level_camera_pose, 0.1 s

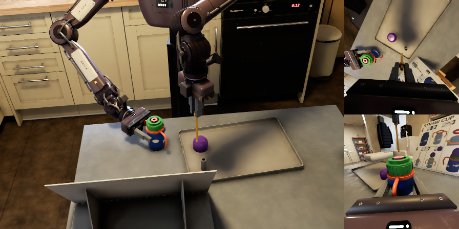R -108 914 1012, 76 9 -64, -65 0 -76, 60. L 33 729 901, 0 100 0, 58 0 -81, 14. Base. Camera 974, -3 63 77, 100 5 0
R473729503576509436435500424060 L508682475500600500558500419014 B500500500

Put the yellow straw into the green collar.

R473729503576509436435500424051 L500678482500600500564500423000
